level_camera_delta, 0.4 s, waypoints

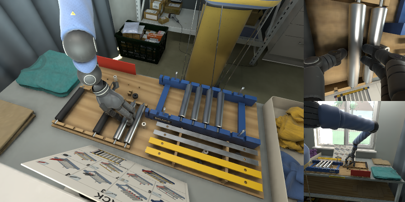R -123 612 345, 31 94 -11, 89 -33 -30, 33, tips 0 -29 177, 15 27 178, -15 27 178. Base. Camera 653, 0 81 59, 100 0 0

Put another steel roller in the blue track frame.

R501501500500500500481t500506500i500495500m500495500 B500500500
